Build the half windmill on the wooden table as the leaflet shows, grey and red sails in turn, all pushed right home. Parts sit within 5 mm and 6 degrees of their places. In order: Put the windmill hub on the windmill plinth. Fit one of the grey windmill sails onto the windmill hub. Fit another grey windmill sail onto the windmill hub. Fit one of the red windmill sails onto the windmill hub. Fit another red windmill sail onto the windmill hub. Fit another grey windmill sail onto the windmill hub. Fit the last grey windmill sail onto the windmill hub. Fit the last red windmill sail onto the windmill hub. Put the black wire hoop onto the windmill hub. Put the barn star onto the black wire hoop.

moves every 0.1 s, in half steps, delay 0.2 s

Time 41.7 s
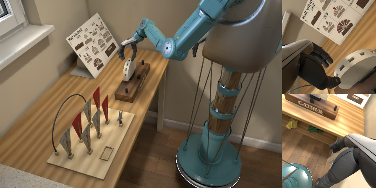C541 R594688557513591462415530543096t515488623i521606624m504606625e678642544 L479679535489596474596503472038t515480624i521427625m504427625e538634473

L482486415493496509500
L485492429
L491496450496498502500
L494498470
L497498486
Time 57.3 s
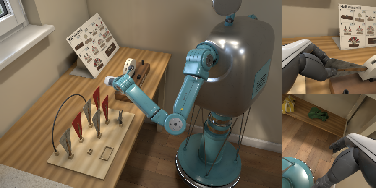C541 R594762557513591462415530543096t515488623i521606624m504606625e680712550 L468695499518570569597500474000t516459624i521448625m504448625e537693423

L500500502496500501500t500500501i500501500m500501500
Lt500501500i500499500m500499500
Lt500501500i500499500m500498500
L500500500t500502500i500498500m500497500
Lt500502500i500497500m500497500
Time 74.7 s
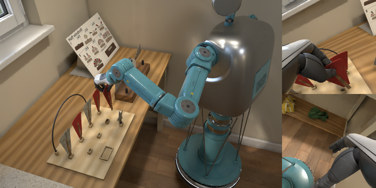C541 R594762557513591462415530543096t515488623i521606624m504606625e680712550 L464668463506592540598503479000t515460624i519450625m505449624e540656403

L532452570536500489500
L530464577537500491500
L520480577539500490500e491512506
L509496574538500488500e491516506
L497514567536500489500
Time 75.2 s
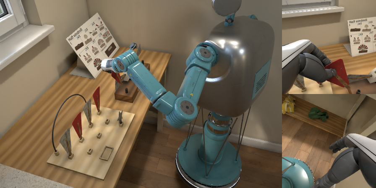C541 R594762557513591462415530543096t515488623i521606624m504606625e680712550 L471658482513575565598501480000t515460624i519450625m505449624e538657404

L488528559537500491500
L486540551533500492500
L487546545527498493500
L493542531515498496500
L498530517506500499500
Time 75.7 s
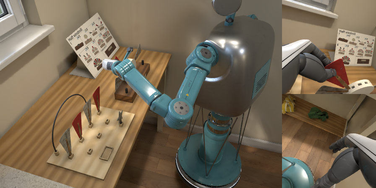C541 R594762557513591462415530543096t515488623i521606624m504606625e680712550 L469665498519550584598498479000t515460624i519450625m505449624e536659405

L501516506502500500500
L500506502
hold
hold
L501504506503500503500
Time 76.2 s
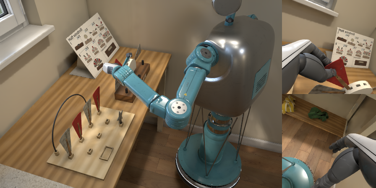C541 R594762557513591462415530543096t515488623i521606624m504606625e680712550 L469669500519548586598498479000t515460624i519450625m505449624e536660405

L503508512504500507500
L503512514504500507500
L506514515503500505500e500510502
L506516517t503485494i501512495m500504498
L504514517
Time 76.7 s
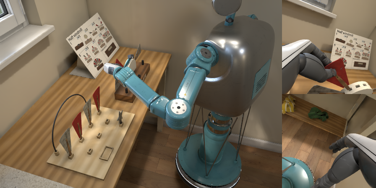C541 R594762557513591462415530543096t515488623i521606624m504606625e680712550 L469671503517546587598503479000t515460624i519450625m505449624e536661405

L504514517
L506516517i498511496m500505499
L506516517
L506512515
L502508510
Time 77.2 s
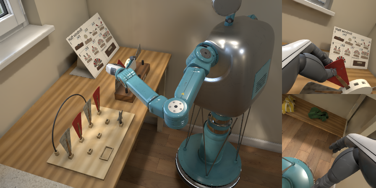C541 R594762557513591462415530543096t515488623i521606624m504606625e680712550 L471675508517546587598503479000t516460624i521449626m505449625e534659406

hold
L500502500500502500500
hold
hold
L500500502498500500500t502488496i500509497m500503498
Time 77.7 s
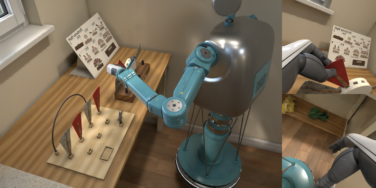C541 R594762557513591462415530543096t515488623i521606624m504606625e680712550 L471676509517546587598504479000t515460624i520450626m505449625e533659406

L500500502496498501500t501496499i500503499m500501499
Lt500501500i500499500m500499500
Li500498500m500499500
Lt500501499i500497500m500498500
Lt500501499i500495501m500497500
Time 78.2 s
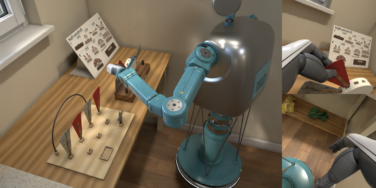C541 R594762557513591462415530543096t515488623i521606624m504606625e680712550 L471676509516547587598504479000t515463624i521450625m505448625e533658406

L500498500t500505500i500490500m500492500
L499494496t500512500i500480499m500488500
L498482490t500510500i500487498
L494470483t500504500i500492499
L484452471496502501500t500499501i500499501
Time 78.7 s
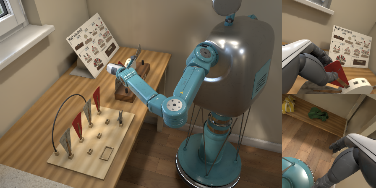C541 R594762557513591462415530543096t515488623i521606624m504606625e680712550 L471673508517547587598503479024t515474624i521435624m505435625e534658406

L474442455490502502500e499506502
L458450441480500503500e489498505
L443466430470500504500t500499500e475482508
L435486426466500505500e470480512
L435506426466500505500
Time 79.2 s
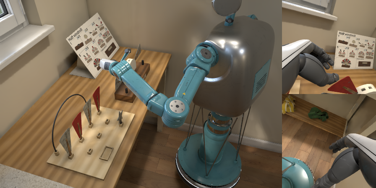C541 R594762557513591462415530543096t515488623i521606624m504606625e680712550 L462663495516559579598503478023t515472625i521434626m505434625e532657407

L438526427467498507500
L445544431467498507500
L457556445472500505500
L470558462480500503500
L482548480488498503500
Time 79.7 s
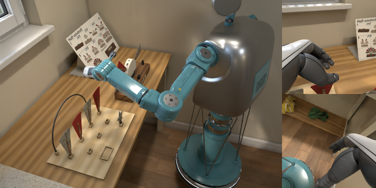C541 R594762557513591462415530543096t515488623i521606624m504606625e680712550 L447671476512580559598501478023t515472625i521434626m505434625e526653409

L494532493
L500516498
hold
hold
L500512500502502500500t500497500i500504500m500503500
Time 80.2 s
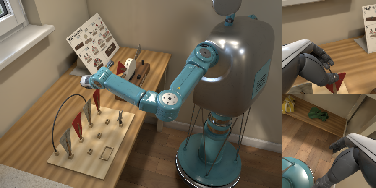C541 R594762557513591462415530543096t515488623i521606624m504606625e680712550 L444679473511583555598501479023t515472625i521434626m505434625e527653409

L502526500t500495500i500506500m500505500
L502540500501500498500t500495500i500506500e506510499
L502546500t500495500i500506500m499505500e506512499
L500540500t500495500i500506500m499505500
L500528500t500495500i500506500m500505500
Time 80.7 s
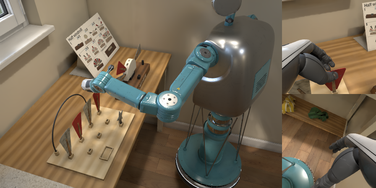C541 R594762557513591462415530543096t515488623i521606624m504606625e680712550 L445688473512582556598500478010t515466625i521442626m504441625e527654409

L500512500t500495500i500507500m500505500
Lt500495500m500505500
Lt500495500m500505500
Lt500494498i500505498m500501499
Lt501487494i499509496m501502497
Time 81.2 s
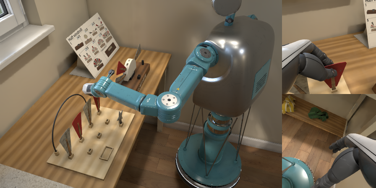C541 R594762557513591462415530543096t515488623i521606624m504606625e680712550 L445690473512582556598500478000t515461625i521448626m504447626e527655409

L500498500t502483492i499512494m501504496
L500484500t502484493i499511495
L501466504t502484494m500505498
L510446524491500504500
L519432549481500507500
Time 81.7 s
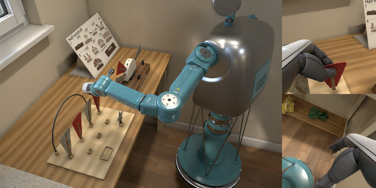C541 R594762557513591462415530543096t515488623i521606624m504606625e680712550 L445687473512582556598500478000t515459624i521449625m505446624e527654409

L527430574473502509500
L531436587470502510500
L535444594468500510500
L538448598468500510500
L540454601471502509500
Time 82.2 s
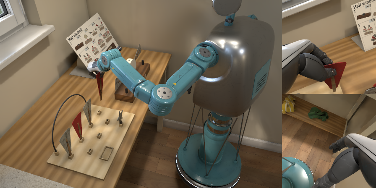C541 R594762557513591462415530543096t515488623i521606624m504606625e680712550 L452670491505594534597503477000t515459624i521449625m504446625e518647415

L543460603475502508500
Re500500498 L543468603479500507500e439450584
L543472603481500507500e446442594
L545472602483502506500
L545478602485502504500
